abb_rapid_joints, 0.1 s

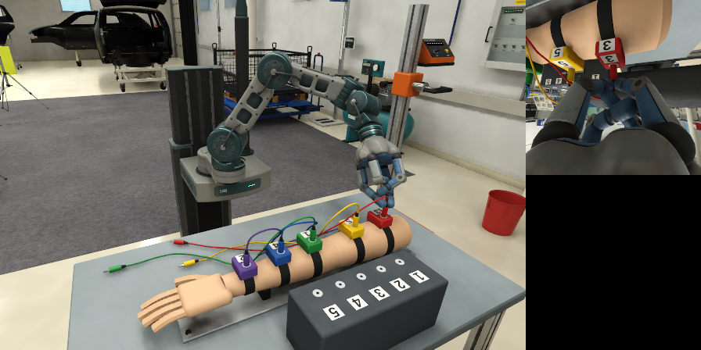R joints 3 -59 26 90 53 33 -16, 670 234 176, 68 -19 -71, 67 55 49, 0, tips 0 -13 159, 15 0 160, 0 -13 130, 24 0 98. Torso joints 530. Base. Camera 1150 -339 552, -81 40 -42, 44 90 1
MoveAbsJ [3.2,-59.5,25.7,90.4,53.0,32.9,-15.7], vmax, fine, tool0;
g_MoveTo 0.0;
Set_thumb [0.0,-13.2,158.7];
Set_index [14.7,0.0,160.0];
Set_middle [0.0,-12.9,130.3];
Set_ring [23.5,0.0,98.2];
Set_torso [530.1];
Set_base [0.0,0.0,0.0];

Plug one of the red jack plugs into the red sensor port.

MoveAbsJ [3.2,-59.3,25.6,90.1,53.1,32.7,-16.0], vmax, fine, tool0;
Set_thumb [0.0,1.1,152.7];
Set_index [3.0,0.0,154.8];
Set_middle [0.0,-17.9,126.6];
Set_ring [23.5,0.0,99.4];
